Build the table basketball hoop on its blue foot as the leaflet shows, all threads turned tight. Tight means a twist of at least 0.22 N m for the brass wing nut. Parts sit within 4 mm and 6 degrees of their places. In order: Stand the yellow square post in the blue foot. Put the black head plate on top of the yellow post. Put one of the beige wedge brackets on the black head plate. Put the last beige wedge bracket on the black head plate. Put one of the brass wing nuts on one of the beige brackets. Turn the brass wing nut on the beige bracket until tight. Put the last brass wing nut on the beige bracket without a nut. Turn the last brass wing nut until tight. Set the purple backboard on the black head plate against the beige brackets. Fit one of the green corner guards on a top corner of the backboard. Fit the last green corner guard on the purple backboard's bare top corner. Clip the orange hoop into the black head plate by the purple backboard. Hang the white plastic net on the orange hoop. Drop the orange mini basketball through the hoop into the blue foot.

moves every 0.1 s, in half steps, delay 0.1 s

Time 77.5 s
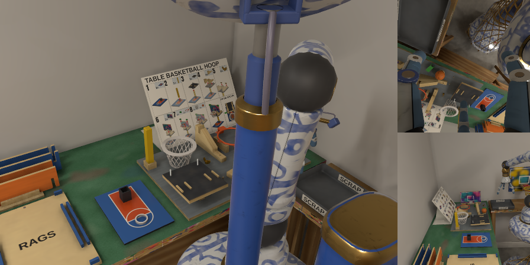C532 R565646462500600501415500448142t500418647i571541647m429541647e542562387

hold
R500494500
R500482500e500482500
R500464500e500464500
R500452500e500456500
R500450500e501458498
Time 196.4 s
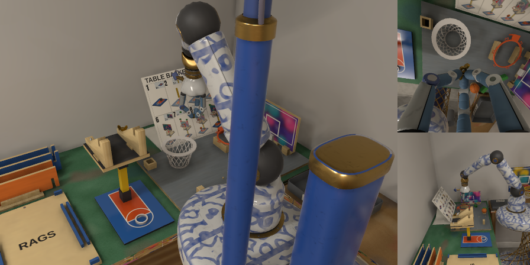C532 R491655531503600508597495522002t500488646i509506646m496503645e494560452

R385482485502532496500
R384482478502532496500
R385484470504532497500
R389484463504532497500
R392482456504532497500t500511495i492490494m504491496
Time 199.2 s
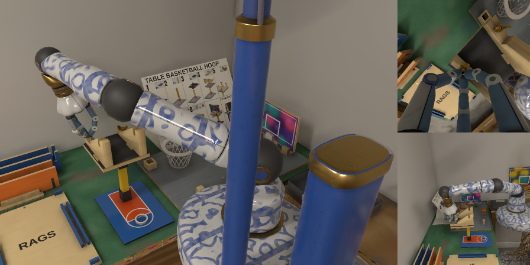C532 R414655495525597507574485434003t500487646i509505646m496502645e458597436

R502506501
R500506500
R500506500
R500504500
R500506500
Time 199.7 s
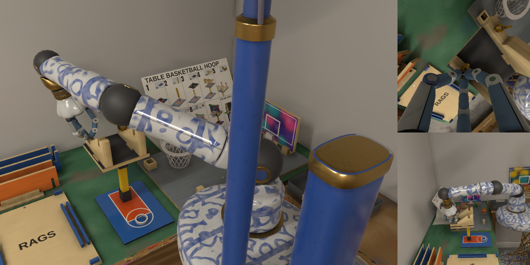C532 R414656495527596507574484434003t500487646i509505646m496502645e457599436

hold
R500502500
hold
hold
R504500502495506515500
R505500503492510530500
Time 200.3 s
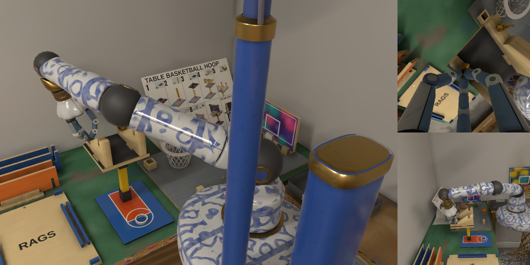C532 R414657495523597505573486433003t500487646i509505646m496502645e458597435

R505500503493512537500
R504500502495512533500t500510495i495493496m503495497
R504500502497508521500t500504498i498497499m501498499
Rt500500499i500501500m499500500
Rt500499500i501501500m499500500
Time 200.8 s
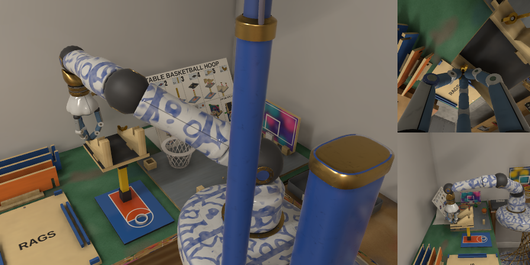C532 R414657495500600500569499428005t500486646i510505646m495503646e462587431

Rt500499500m498500500
hold
R500498500t500498500i503501501m497500500
R500488500t500493500i507504501m490505500
R500478500500494500500t500493500i507504501m487506500
R499478502499462502500t500497500i504502500m488506500e506490505
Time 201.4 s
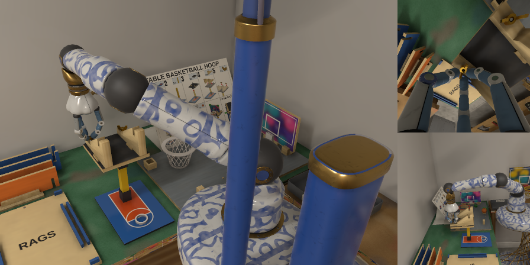C532 R414655495501600500570499429019t500480646i515509646m487507646e462586431

R499482502497426501500t500501500i501501500m495503501e509488509
R499490502498404499500m500500501e510486512
R500498500500396500500e509486509
R500500500500394500500
R499500502500394500500
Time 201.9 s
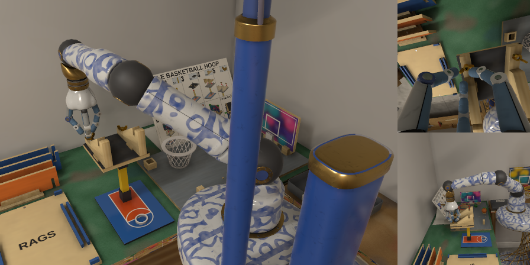C532 R414653496500600500600500505023t500481646i516510646m483510647e465583433

R499498502498394499500
R499500502498394499500
R499500502500392500500
R501500503500392500500
R501498503498394499500e510490512
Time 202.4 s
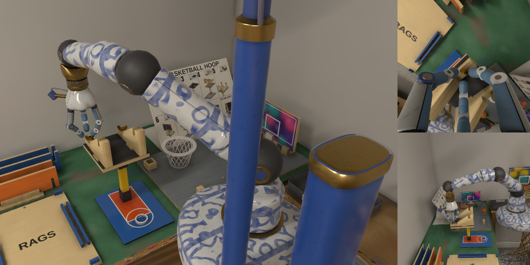C532 R414652496501600501549499587022t500481646i516510646m483509647e469578437

R499500502498394499500
R499500502498392499500
R500500500497394501500
R500500500497394501500
R499500502500394500500
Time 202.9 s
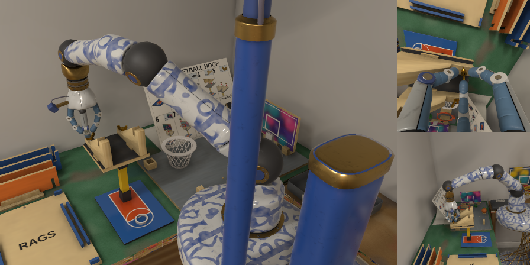C532 R413653496500600500454500589022t500481646i516510646m483509647e472575442

R499500502500394500500e509494513
R499500502498394499500
R499500502498394499500
R499498502500394500500
R499498502500392500500
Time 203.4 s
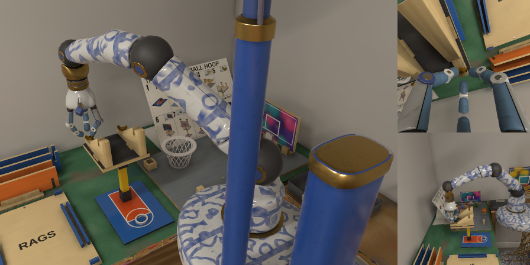C532 R413653497499600500401499510022t500481646i516510646m483509647e475573447

R500500500498394499500
R499500502498394499500e508498515
R499500502498394499500
R500500500498394499500
R501500503500396500500
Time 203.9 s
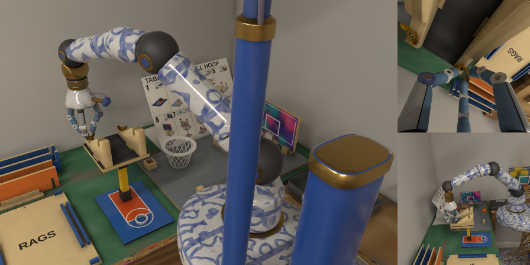C532 R413653497500600500437500422022t500481646i516510646m483509647e478573452

R501500503499410502500
R500500500498430499500
R500500500500460500500
hold
hold
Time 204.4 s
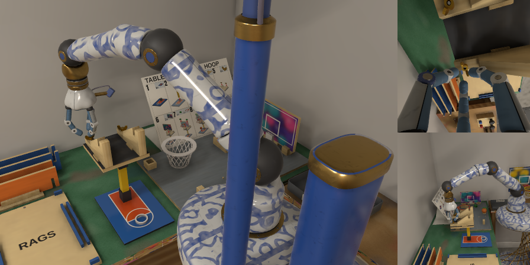C532 R413653497500600500485500401022t500481646i516510646m483509647e480572455

hold
R498510499500516500500
R498518499501532498500
R499520502501544498500e485510490
R500516504500556500500e486510488
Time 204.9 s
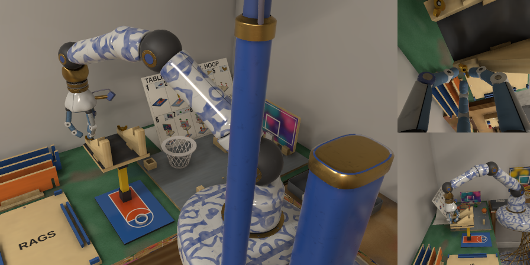C532 R412656498500600500465500406022t500481646i516510646m483509647e478574454

R502508505500578500500
R503502508500596500500
R503500508502604501500
R504500506502608501500
R506500505500608500500i499500500
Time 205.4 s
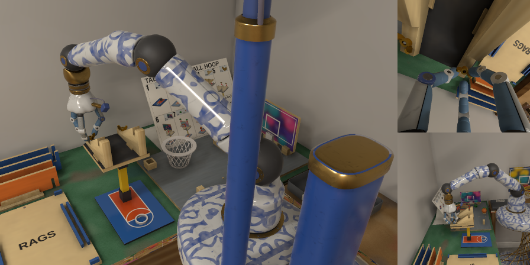C532 R413657499500600500406500466023t500481646i518510647m483509647e475575451

R507500504500608500500
R509500504502608501500i498500500e488502479
R508498502502608501500e487504476
R509500500500608500500e488504479
R509500500500608500500t500501500i497500499
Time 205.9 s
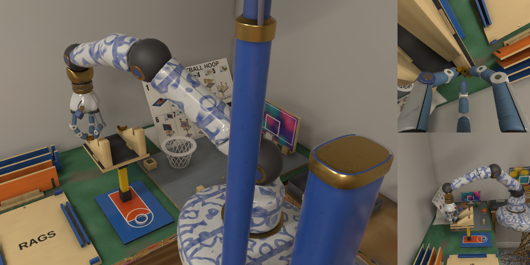C532 R415657500499600500421500561023t500481646i518509647m483509647e473576445

R508500497501608498500
R507500495503608499500i497500499
R507500495502608501500i497500499
R505498494502608501500i497500499
R504500493500608500500i496500499e486512475
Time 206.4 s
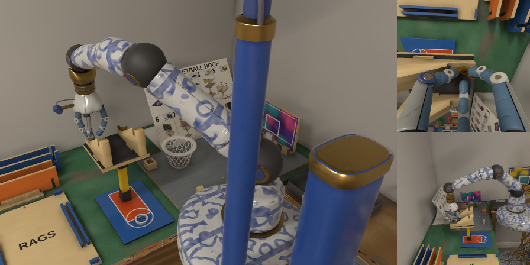C532 R417657499499600500510500600023t500481647i517509647m483509647e470577440

R502500492500604500500e484514474
R499500493502584501500
R500498496500558500500
R501490498500522500500
R502482501500488500500i498500499
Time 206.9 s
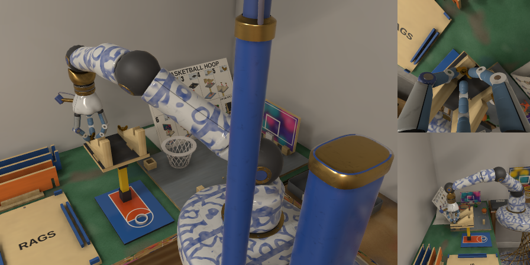C532 R417656497500600500567500574022t500481647i516510647m483509647e468579435

R501478503500458500500
R500482504500434500500
R500490509500408500500i501500500
R497496510498390499500i502500501
R496500509498382499500e508498524
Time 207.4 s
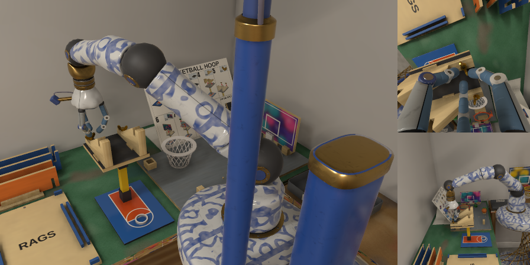C532 R417653499500600500505500600021t500481647i515510646m483509647e471576440

R494500508500382500500t500499500e507498521
R493500505500382500500e509498522
R492498503498380499500e508498524
R490500502498380499500
R491500500498382499500
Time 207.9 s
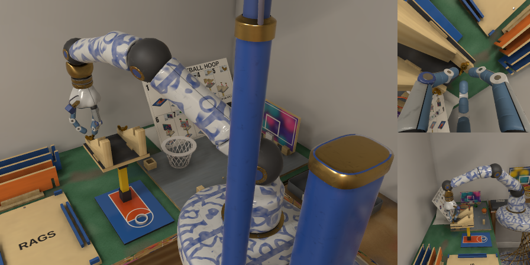C532 R415653500500600500413500549022t500481647i516510647m483509647e474575446

R492500498498382499500
R493500496498380499500
R492498494499380502500e507496512
R495498491499382502500
R498500490498382499500
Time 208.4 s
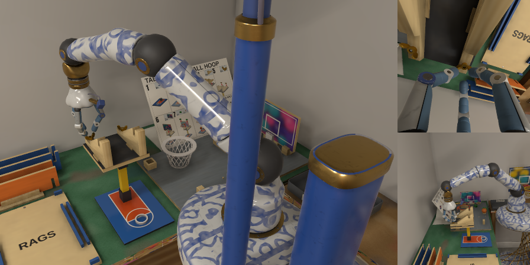C532 R413653499500600500417500444022t500481647i516510647m483509647e476574451

R497500492498386499500
R498500495500414500500
R500500496500448500500
R502498496500476500500
hold
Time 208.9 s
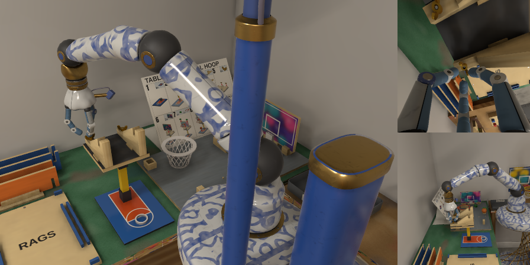C532 R412653497500600500470500405022t500481647i516510647m483509647e478573453

hold
hold
R500510500500506500500
R502518501500516500500
R501520503500534500500
R500516504502552501500
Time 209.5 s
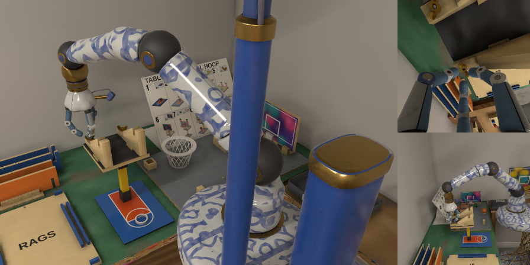C532 R413655497500600500462500407022t500481647i516510647m483509647e478574453

R500510504502574501500e487506485
R504504506500594500500e486508484
R503500508500604500500
R505500507502606501500
R506500505502604501500
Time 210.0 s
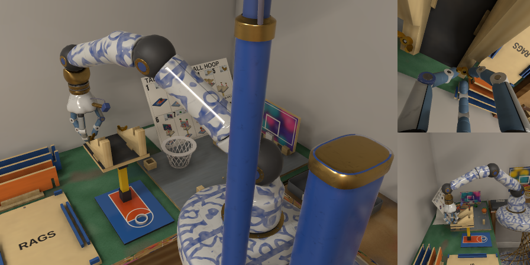C532 R413657499500600500407500462023t500481647i517510647m483509647e475575450

R509498504502606501500t500501500i499500499
R507500504500606500500
R508500502500606500500e488506479
R509500500502606501500i497500499
R508498497502606501500
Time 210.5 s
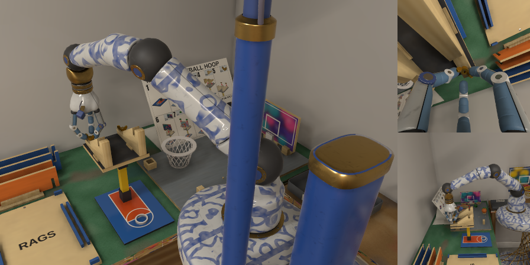C532 R415657500500600500417500556023t500482646i518510647m483509647e472576445

R508498497500606500500i496500499
R509500495500606500500
R505500494503606499500
R504498493503606499500t500499500i496500499e486510473
R504500493500606500500e486512475
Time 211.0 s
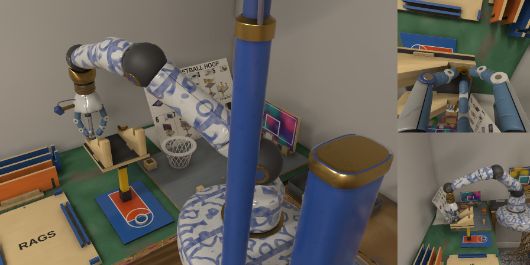C532 R417657499500600500502500600022t500481647i517510647m483509647e470577439

R502500492500602500500e487512476
R501498494502582501500e489508481
R500498496502556501500
R501490498500522500500
R502482501500488500500
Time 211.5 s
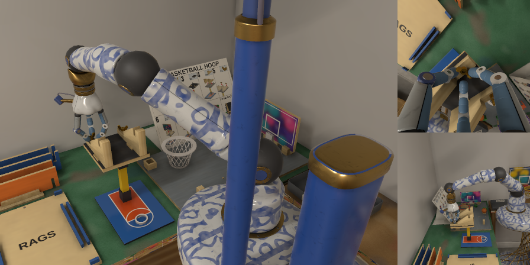C532 R417657497500600500567500574022t500481647i516510646m483509647e468579435

R500480504500456500500
R502482505498432499500t500501500
R500490509498408499500i501499500
R498496508498390499500i502500501e510494521
R494498508500384500500
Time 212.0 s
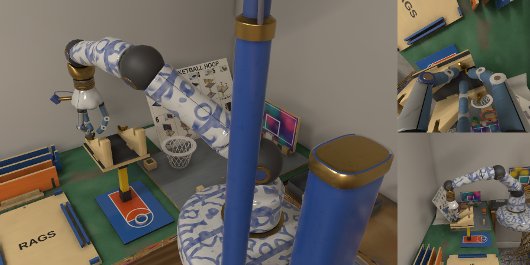C532 R417653499500600500516500599021t500481647i515509646m483509647e471576439

R492500507500382500500
R493500505497382501500i501500500
R492498503497380501500
R492500503498380499500e507500517
R491500500500382500500
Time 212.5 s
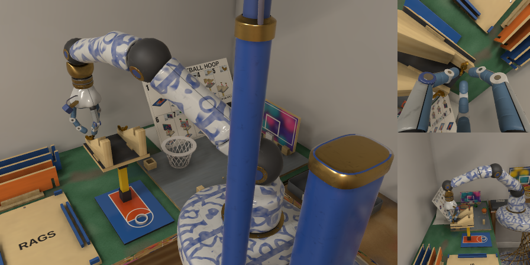C532 R415653500500600500419500558022t500481647i516509647m483509647e473575446

R490500497498382499500
R493498496498380499500
R494500495500382500500
R495500491500382500500
R496500489498380499500
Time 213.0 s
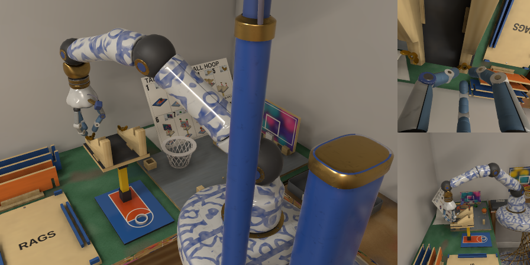C532 R413653499500600500412500453022t500481647i516509646m483509647e476574451

R497500492498386499500e509496509
R498498495499414502500
R501498494500448500500
R501500498500476500500
R500500500
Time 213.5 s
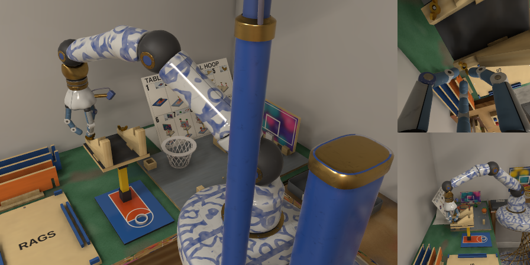C532 R413653497500600500470500405022t500481647i516509646m483509647e478573453

hold
hold
R503510499500506500500
R503518499500514500500
R501520503500530500500
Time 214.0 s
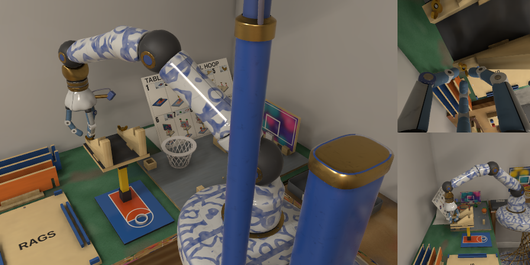C532 R413655497500600500466500406022t500481647i516509646m483509647e478573452

R500516504500550500500
R501508507500576500500
R503502508500596500500
R504500506500604500500
R505500507500606500500t500499500e485508481
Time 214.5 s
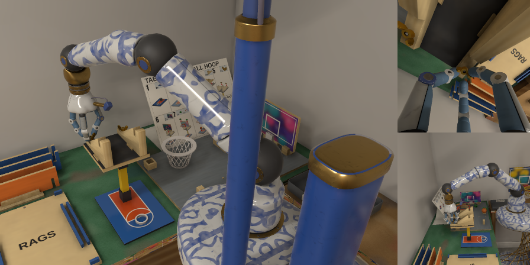C532 R413657499500600499412500452022t500482646i517509647m483509647e475575451

R508500506501606498500
R507500504503606499500i499500500
R510500503502606501500
R508500502502606501500i498500500
R509500500500606500500
